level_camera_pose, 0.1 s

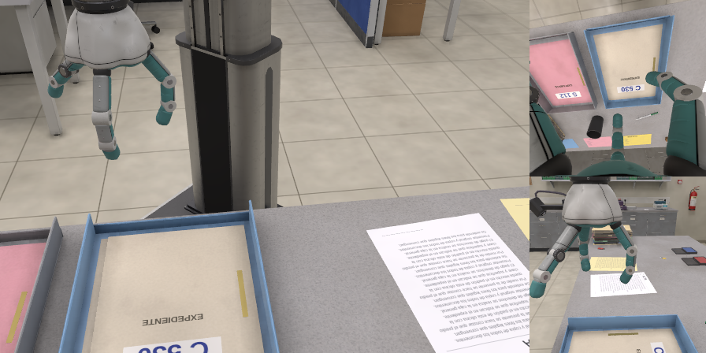R -178 326 555, -2 100 0, 87 1 -50, 129, tips 0 -112 126, 46 26 147, -46 26 147. Camera 1455, 0 59 81, 100 -1 0
R456582389498600500587501450129t500500500i500500500m500500500

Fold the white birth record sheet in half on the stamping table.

R471582388497600500592503460129
